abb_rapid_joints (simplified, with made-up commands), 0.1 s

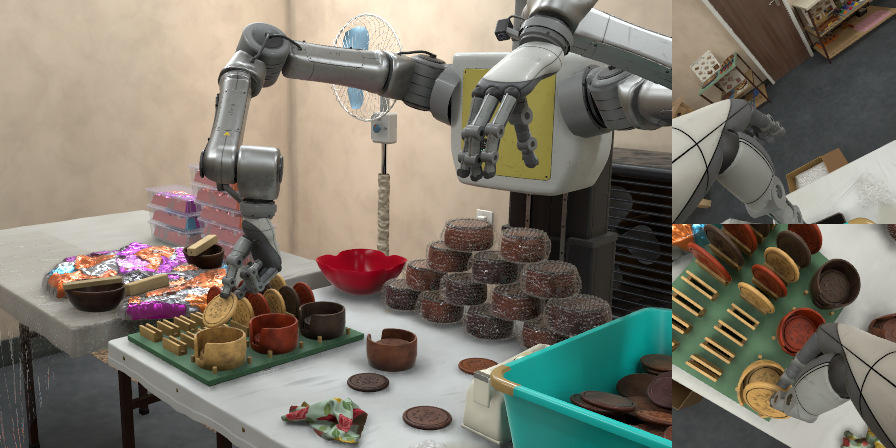R joints 95 46 -118 80 -72 49 49, 681 -198 133, 68 -6 -74, -73 6 -68, 0, tips 17 42 134, 17 60 136, 7 49 68, -11 47 60. L joints 65 71 -39 105 69 -84 45, 697 363 426, 0 0 -100, -100 0 0, 104, tips 9 10 133, 25 -112 135, 6 -113 135, -11 -113 131. Torso joints 730. Base. Camera 1540 912 560, -70 -69 -21, -70 71 0
T_ROB_R: MoveAbsJ [95.1,46.1,-118.3,80.4,-72.0,49.2,49.4], v10, fine, tool0;
T_ROB_R: g_MoveTo 0.0;
T_ROB_R: Set_thumb [17.1,41.7,134.4];
T_ROB_R: Set_index [17.4,59.7,135.6];
T_ROB_R: Set_middle [7.1,48.5,68.1];
T_ROB_R: Set_ring [-10.6,46.6,60.4];
T_ROB_L: MoveAbsJ [64.9,71.2,-39.3,105.4,68.6,-84.0,45.2], v10, fine, tool0;
T_ROB_L: g_MoveTo 103.7;
T_ROB_L: Set_thumb [8.8,10.0,133.1];
T_ROB_L: Set_index [24.9,-112.4,134.9];
T_ROB_L: Set_middle [6.5,-112.6,135.3];
T_ROB_L: Set_ring [-11.3,-113.2,131.3];
Set_torso [729.9];
Set_base [0.0,0.0,0.0];

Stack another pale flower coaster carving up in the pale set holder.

T_ROB_R: MoveAbsJ [93.8,45.4,-118.4,79.4,-72.3,48.4,49.1], v60, fine, tool0;
T_ROB_R: Set_thumb [18.1,55.9,129.4];
T_ROB_R: Set_index [20.4,45.7,130.7];
T_ROB_R: Set_middle [7.1,48.4,67.9];
T_ROB_R: Set_ring [-10.6,46.7,60.4];
T_ROB_L: MoveAbsJ [65.0,71.1,-39.3,105.3,68.6,-84.0,45.1], v10, fine, tool0;
Set_base [0.1,0.1,0.0];
